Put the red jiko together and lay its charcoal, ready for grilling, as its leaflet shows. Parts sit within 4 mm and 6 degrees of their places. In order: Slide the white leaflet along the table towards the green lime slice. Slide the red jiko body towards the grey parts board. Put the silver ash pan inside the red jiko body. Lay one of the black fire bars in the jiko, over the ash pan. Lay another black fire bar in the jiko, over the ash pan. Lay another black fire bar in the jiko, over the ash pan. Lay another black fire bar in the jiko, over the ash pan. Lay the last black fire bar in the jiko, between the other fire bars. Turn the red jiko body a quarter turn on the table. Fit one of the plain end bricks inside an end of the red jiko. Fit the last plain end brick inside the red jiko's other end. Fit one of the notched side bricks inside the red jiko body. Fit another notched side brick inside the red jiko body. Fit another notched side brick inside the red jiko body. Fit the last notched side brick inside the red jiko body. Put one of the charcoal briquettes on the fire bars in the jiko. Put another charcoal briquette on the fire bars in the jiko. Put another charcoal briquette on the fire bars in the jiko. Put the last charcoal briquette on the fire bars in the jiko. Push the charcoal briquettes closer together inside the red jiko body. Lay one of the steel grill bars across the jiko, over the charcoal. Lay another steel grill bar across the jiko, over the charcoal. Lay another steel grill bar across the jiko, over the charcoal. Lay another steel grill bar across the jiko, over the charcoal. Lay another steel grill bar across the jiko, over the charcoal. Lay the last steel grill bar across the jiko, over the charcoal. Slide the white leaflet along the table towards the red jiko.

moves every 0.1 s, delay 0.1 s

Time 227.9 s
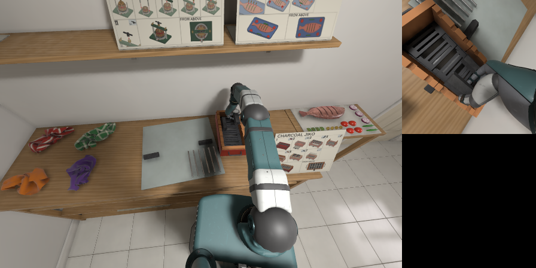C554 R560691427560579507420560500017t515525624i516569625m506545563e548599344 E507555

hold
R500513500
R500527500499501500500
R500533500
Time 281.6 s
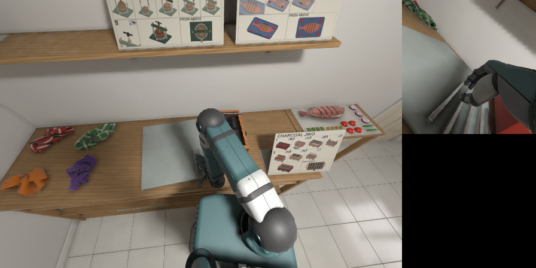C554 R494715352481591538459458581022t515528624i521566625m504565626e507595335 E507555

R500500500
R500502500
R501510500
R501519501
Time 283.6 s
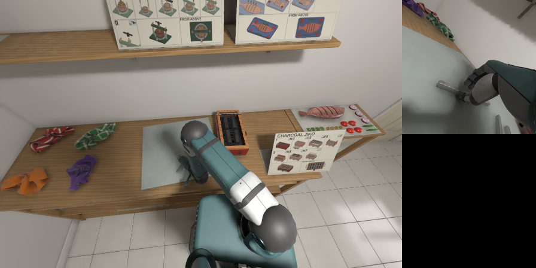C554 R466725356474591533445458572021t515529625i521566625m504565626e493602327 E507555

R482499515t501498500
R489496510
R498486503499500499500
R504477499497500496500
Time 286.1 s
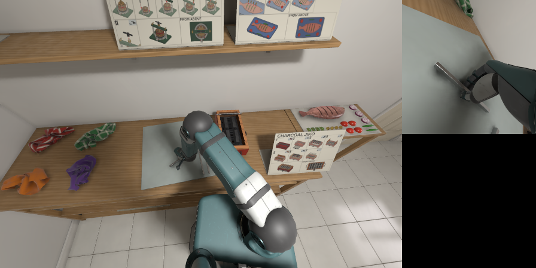C554 R464727366504600504435500576011t515534625i521560626m504559626e496589327 E507555

Rt500506500i500494500m500494500
Rt500504499i500498499m500498499
Rt501509497i500496498m500497498
Rt501513495i500493497m501495497
Rt501514495i499492497m501494497
hold
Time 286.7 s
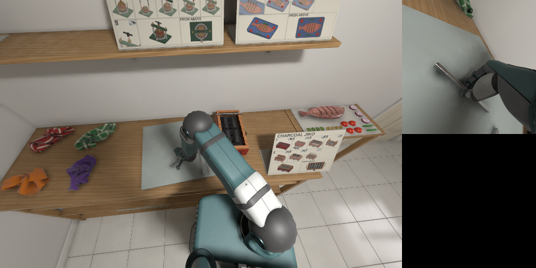C554 R464727366504600504435500576004t515537625i521556626m504556626e496589327 E507555

R500498500i499492497
R500486500
R501471502500501500500
R506457507500502500500
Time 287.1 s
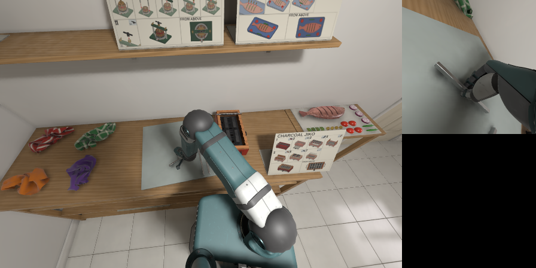C554 R464724366504600504435500576004t515537625i521556625m505556626e497587326 E507555

R513451514500504500500
R524458528500507500500
R534470540500510500500
R540478547500512499500
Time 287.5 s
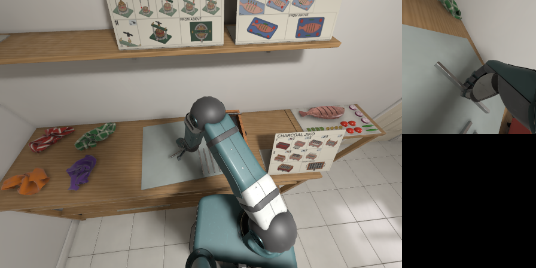C554 R471707374504600504441500581004t515537625i521556625m505556626e503573325 E507555

R542479548500512499500
R544479547500511499500
R547481544500511499500
R551484540500511500500
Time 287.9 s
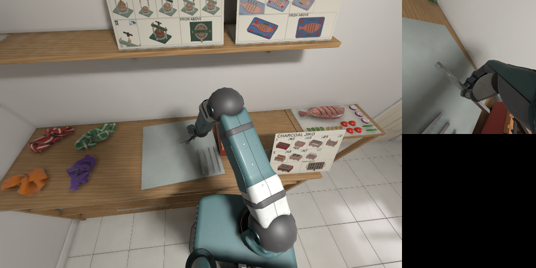C554 R487699393506600502455501589004t515537625i521556625m505556626e515568328 E507555

R555485537501512500500
R558486534501512500500
R558487532500511500500
R558487531500511499500
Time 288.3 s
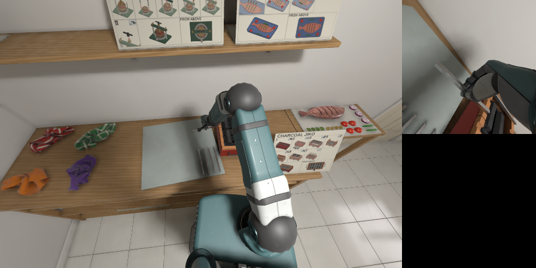C554 R509693407506600502471500596004t515537625i521556625m505556626e527567331 E507555

R558488531500511499500
R559488532501510499500
R558487531501510500500
R557487530500510500500
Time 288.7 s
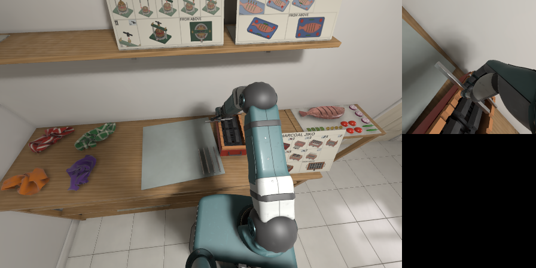C554 R532688420507600501485500599004t515537625i521556625m505556626e539568334 E507555

R553491528500509500500
R538504520
R521516510501503499500
R508516503
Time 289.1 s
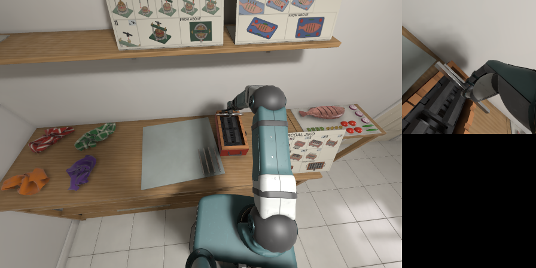C554 R550687430507600500495501600004t515537625i521556625m505556626e548573337 E507555

hold
hold
R500499499500500500500
R500499500
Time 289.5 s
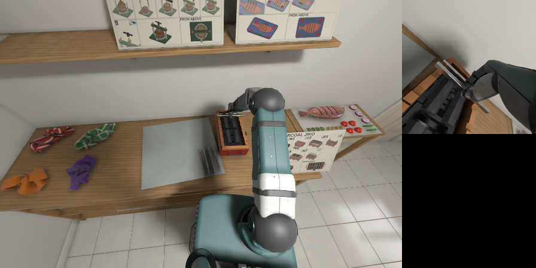C554 R551690430507600500496500600004t515537625i521556625m505556626e549576338 E507555

hold
R500501500
R500509500498498499500
R500516500497497498500
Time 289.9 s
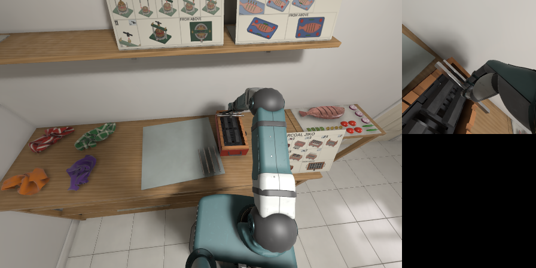C554 R551691430507600500496500600004t515537625i521556625m505556626e549577338 E507555

R500517500497497498500
R500513500
R500509500
R501508499
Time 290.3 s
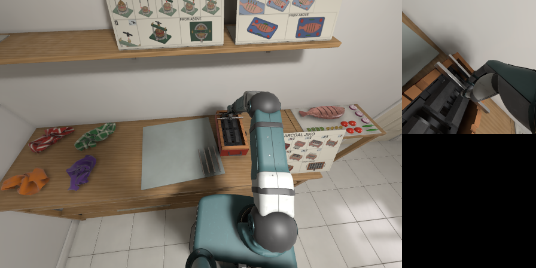C554 R551697430509600497493504600004t515537625i521556625m505556626e549582340 E507555

R501505500
hold
hold
R500501499t501510497i500494498m500496498
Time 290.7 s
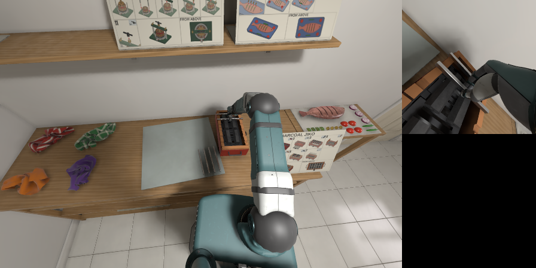C554 R551699430509600497493504600004t515537625i521556625m505556626e549583341 E507555

Rt500503499i500498499m500499499
Rt500499500i500501500m500501500
Rt500497500i500503500m500503500
Rt500495500i500505500m500505500
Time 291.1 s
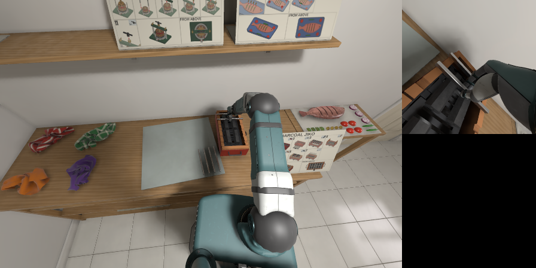C554 R551699430509600497493504600007t515535625i521558626m504557626e549583341 E507555

R500500500t500494500i500507500m500506500
Rt500496500i500504500
Rt500499500i500501500m500502500
R500497500
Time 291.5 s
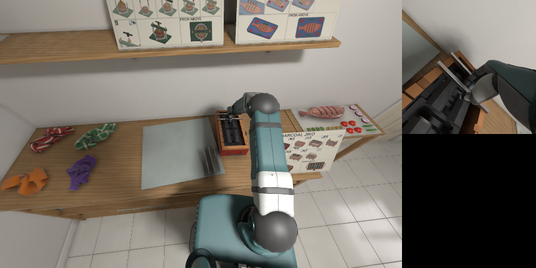C554 R551699430509600497493504600018t515530625i521564625m504563626e549583341 E507555

R500485500m500499499
R498473498
R487471487502498500500
R474479474504497501500
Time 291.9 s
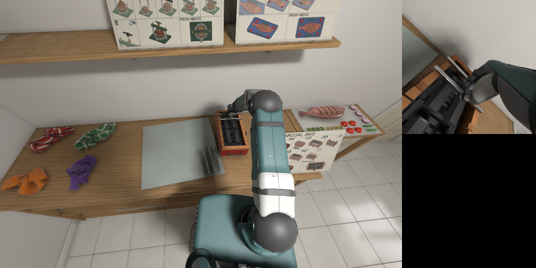C554 R551692430509600497493503600017t515531625i521563625m504563625e549579339 E507555

R462495463506495501500
R456509457507494501500
R453517454507493502500
R453518454507493503500
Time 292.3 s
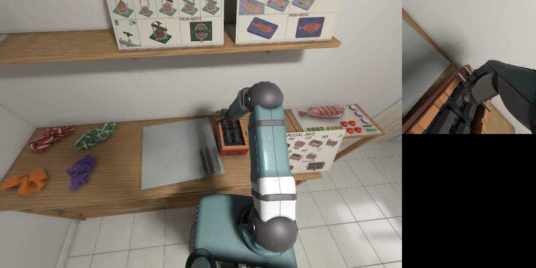C554 R535691414508599507485494599017t515531625i521563625m504562625e543568334 E507555

R453518454507492503500
R453518453507492503500
R458519450507492504500
R465521446508493504500
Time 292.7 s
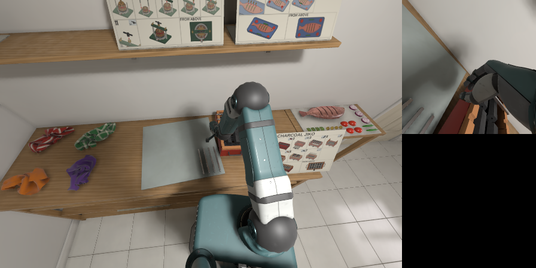C554 R517698396502598518475483595017t515531625i521563625m504562625e533567333 E507555

R474524442509494505500
R482526440509495506500
R486526439509495507500
R489525442509495506500
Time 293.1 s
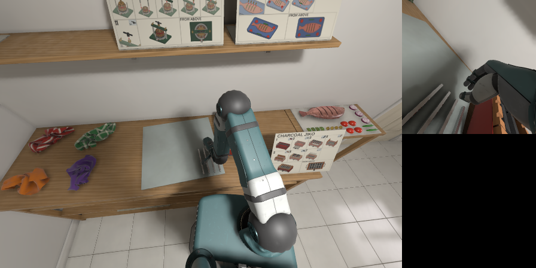C554 R507708373494595530469469590017t515531625i521563625m504563625e523576335 E507555

R491521451508496506500
R494517462506496505500
R496510478
hold
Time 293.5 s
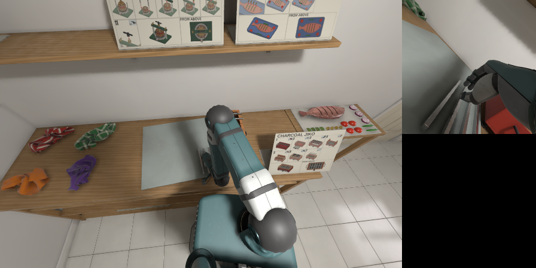C554 R504715355485591539466458584017t515531625i521563625m504562625e515594338 E507555

hold
hold
R500511500t500498499i500503500m500503500
R500521500
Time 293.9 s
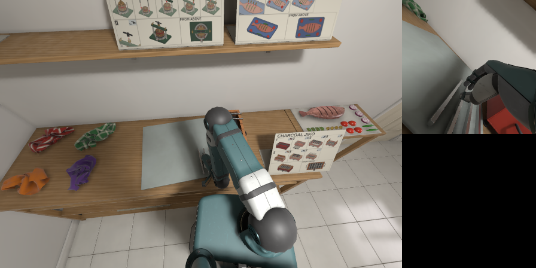C554 R503716354484591539466458584017t515531625i521563625m504563625e514596338 E507555

R500524500t500498500i500502500
R500520500
R500513500
R499507500
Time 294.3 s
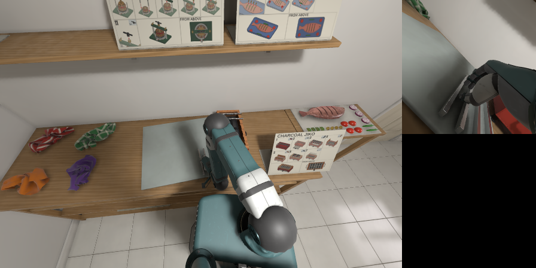C554 R503725354484591539466458584022t515528625i521565625m504565625e513605339 E507555

R489503498500497500500
R478501496500494500500
R471501497500492500500
R469501499500492500500
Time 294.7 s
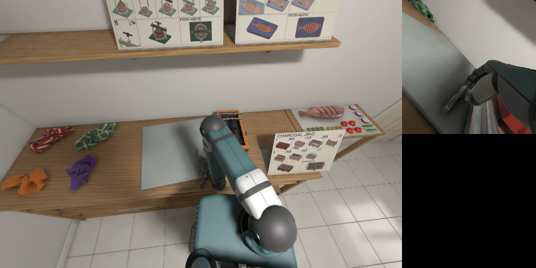C554 R497726353482591538462458582020t514530624i521565625m504565625e510606338 E507555

R469500501500493500500t502497500
R469500503500493500500
R469501506500494501500
R470501508500495501500
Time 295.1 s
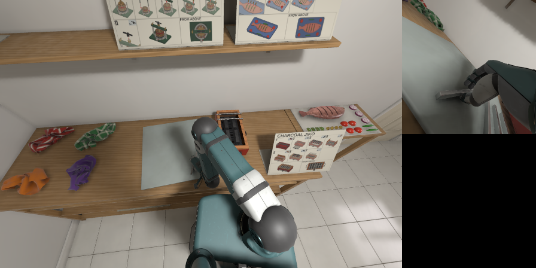C554 R485726354479591536454458578022t514529624i521565625m504565625e502604334 E507555

R470500511500495500500t502498501
R472500514500496500500
R473501516500497500500t502498501
R476501517500498500500
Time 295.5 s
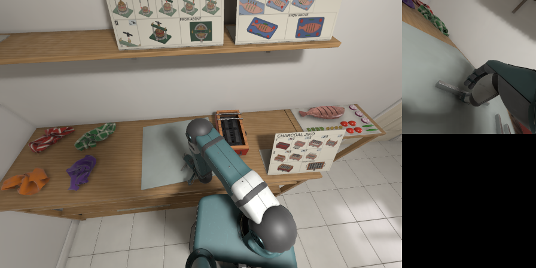C554 R473726359476591535449458575022t515528624i521565625m504565625e498602331 E507555

R482500514
R489497510500499500500
R498486503499500499500
R504476500497500496500
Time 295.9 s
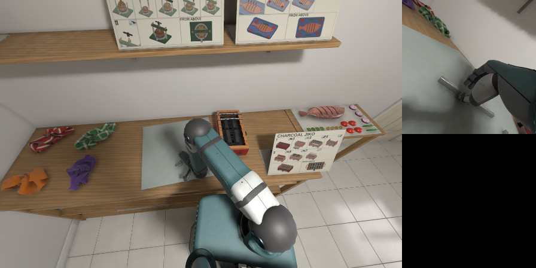C554 R467725364476591534447458574024t516527625i521565625m504565625e496601329 E507555

R508481504490499487500t499501500
R508491511482497479500
R507498514481496478500
R507498511483496482500
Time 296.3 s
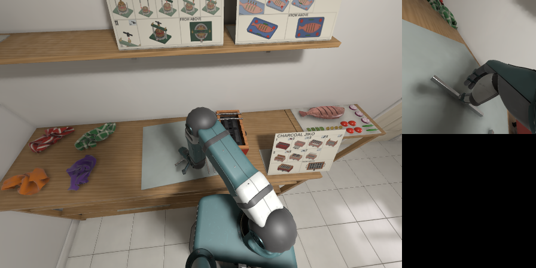C554 R470719366495598518439483578023t516527625i521565625m504566625e499586328 E507555

R505499506490498489500
hold
hold
R500500501500500500500
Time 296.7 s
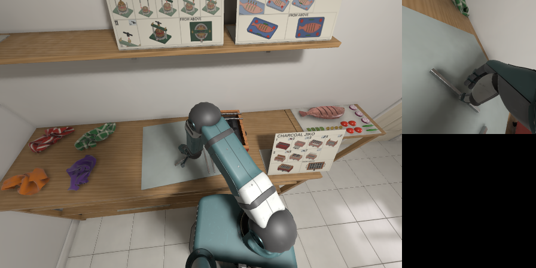C554 R472719367507600506436500577023t516528625i521565625m504566625e501580327 E507555

hold
R500502500
R501510500
R501519500
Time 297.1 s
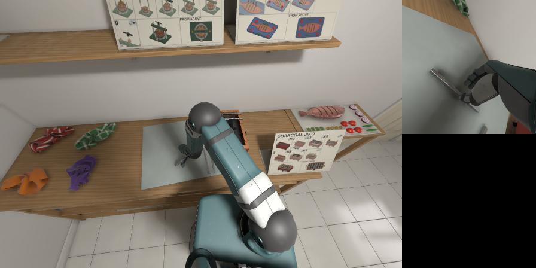C554 R472719367507600506436500577023t516528625i521565625m504566625e501581327 E507555

R501522500
R500517500
R501510500
hold
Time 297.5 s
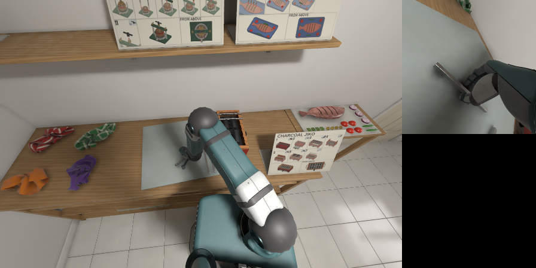C554 R473727367507600506436500577023t516528625i521565625m504566625e500588329 E507555

hold
Rt499506499i500495500m500495500
hold
Rt500506500i500494500m500495500
Rt500504500i500494500m500495500
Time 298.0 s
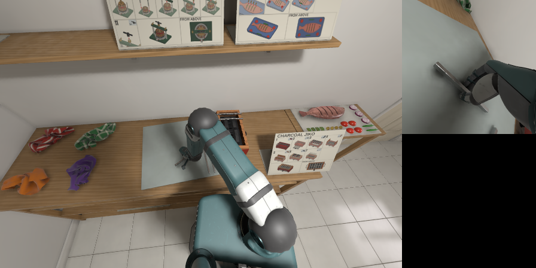C554 R473727368507600506436500577015t515532624i521562626m504562625e500588329 E507555

Rt500503500i500494500m500495500
Rt500504500i500493500m500495500
Rt500499500i500493499m500495500
R500501499t500503499i500497498m500499499
